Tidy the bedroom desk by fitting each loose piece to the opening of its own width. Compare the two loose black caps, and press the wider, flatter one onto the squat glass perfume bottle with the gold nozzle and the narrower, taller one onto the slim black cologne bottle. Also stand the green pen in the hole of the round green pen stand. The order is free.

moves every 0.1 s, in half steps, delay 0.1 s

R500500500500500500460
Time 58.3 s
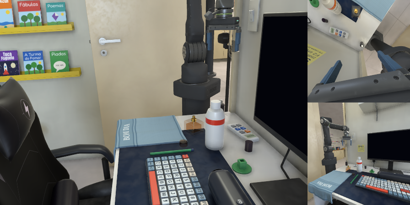C519 R571535510500600500423500564110

R493510492500496500460
R481526479497490500460
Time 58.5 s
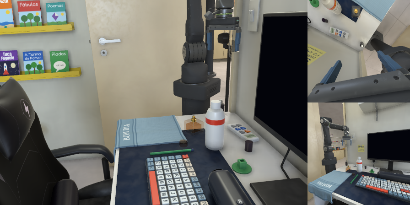C519 R571535509500600500423500563110

R474546462493482498500
R474562446492474497460
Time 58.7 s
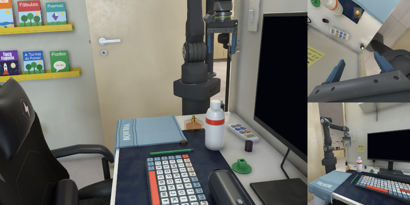C519 R569539507500600499420501560078

R482570434493468495476
R495570427492468497500
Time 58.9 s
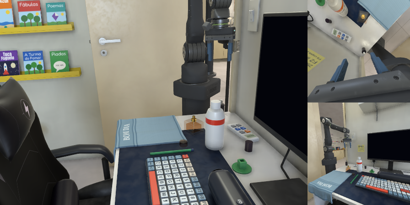C519 R566546500502600496414504550059

R509568425490470498500
R520566423492472499500
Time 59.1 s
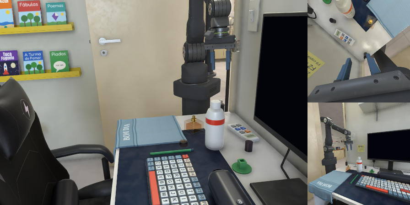C519 R566554492504600494409506540046

R528564420491474502500
R530560423490478504500
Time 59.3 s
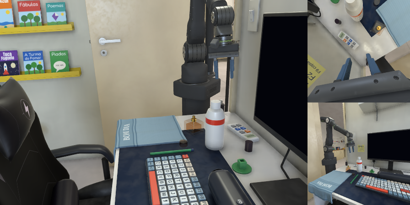C519 R568561484505600492405507530046

R532560421488478505500
R532560421488480505500
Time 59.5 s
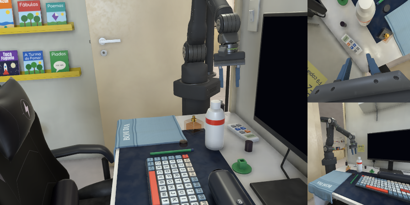C519 R571568476504599489403507522046

R532562418488480505500
R528562422487482506500
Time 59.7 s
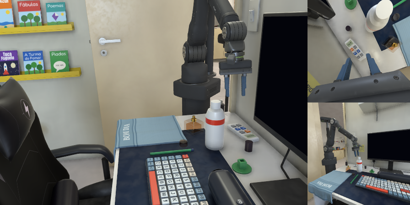C519 R575574467503599485401505515046

R523566421486482505500
R518566423486482505500
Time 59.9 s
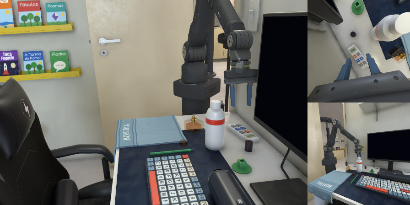C519 R578581459502598481400504508046

R509572428486482505500
R503580434484482503500
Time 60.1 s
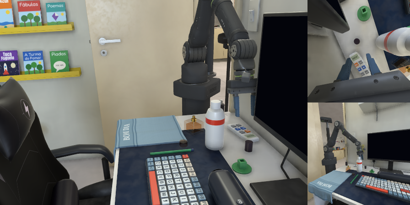C519 R579589450502597476400502500046

R497568452489486502500
R498554470491490502500
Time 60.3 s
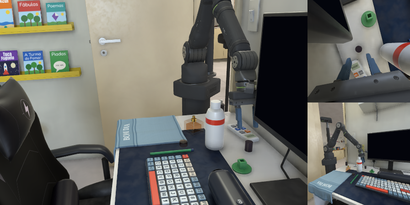C519 R579597444502596472400501494046

R499530487
R500514494497498500500
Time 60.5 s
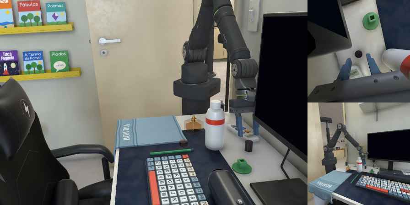C519 R579602442503595470400500491046

hold
hold
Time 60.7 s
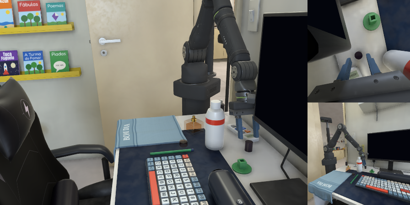C519 R579603441503595469400500491046

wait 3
R502510499
R500522494
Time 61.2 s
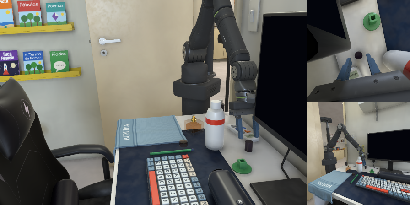C519 R579603441503595469400500491046

R501530492
R501530492
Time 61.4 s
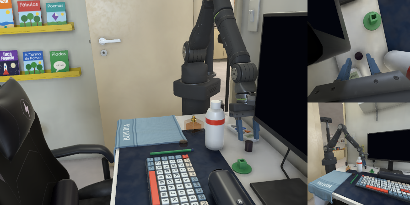C519 R579605441503595469400500491046

R502524493
R500516494
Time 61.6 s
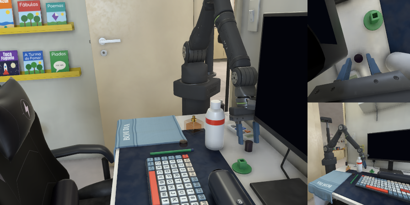C519 R579609440503595469400500491046

R500508497
hold
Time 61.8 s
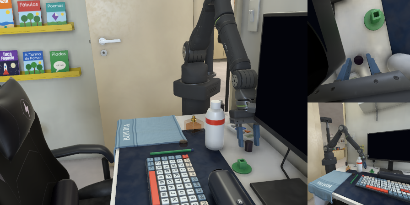C519 R579610439503595469400500491046

R500500500
hold
R500500500500500500460
R500500500500500500460
R500500500500500500460
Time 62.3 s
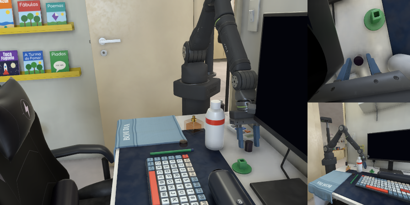C519 R579611439503595469400500491046

hold
R500500500500500500469
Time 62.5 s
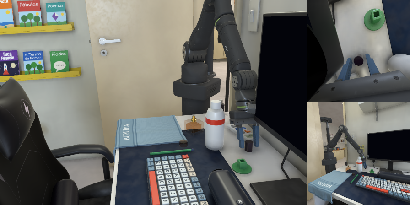C519 R579611439503595469400500491031

hold
R500496503
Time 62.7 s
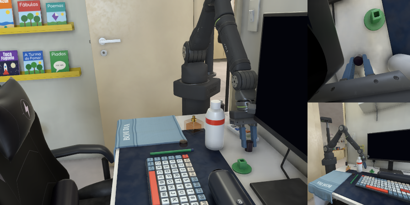C519 R579611439503595469400500491025

R502478509498496501500
R504456520495492504500
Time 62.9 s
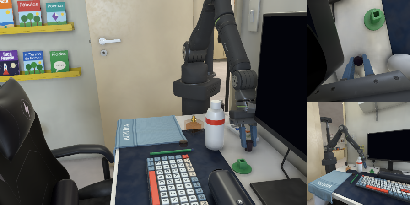C519 R579610440503595469400500490025

R506436543491484505500
R507430563490476506500
